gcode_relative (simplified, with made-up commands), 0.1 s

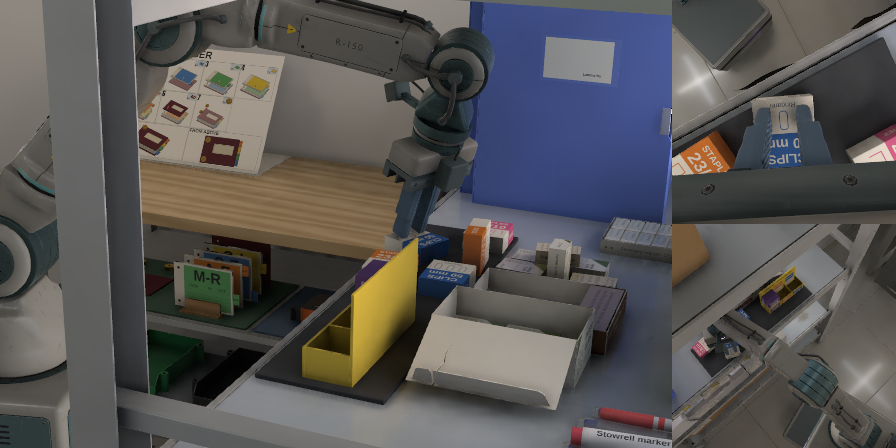R 587 10 42, -24 20 -95, 63 78 0, 20. Base. Camera 663 -1320 498, -12 94 -33, 99 13 2

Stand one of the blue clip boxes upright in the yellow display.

G91 G1 X-0.8 Y0.8 Z4.0
